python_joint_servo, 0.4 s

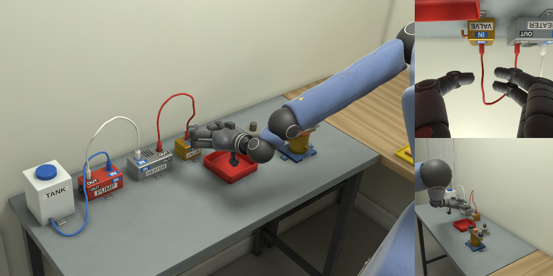R joints 113 50 -132 126 -17 -70 46, 866 -270 141, 96 -10 -28, 12 99 6, 35, tips 0 -29 158, 15 29 160, -15 28 160. Torso joints 605. Base. Camera -104 751 1072, 56 -61 -56, -70 -71 6
arm.servo_j([1.965, 0.876, -2.305, 2.198, -0.299, -1.228, 0.810])
arm.gripper.move(0.035)
arm.move_thumb(0.000, -0.029, 0.158)
arm.move_index(0.015, 0.029, 0.160)
arm.move_middle(-0.015, 0.028, 0.160)
torso.move(0.605)
base.move(0.000, 0.000, 0.000)

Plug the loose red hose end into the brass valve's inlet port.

arm.servo_j([1.979, 0.895, -2.100, 2.201, -0.814, -0.944, 1.186])
arm.gripper.move(0.036)
arm.move_thumb(0.000, -0.029, 0.159)
arm.move_index(0.015, 0.028, 0.160)
arm.move_middle(-0.015, 0.029, 0.160)
base.move(0.000, 0.000, 0.002)
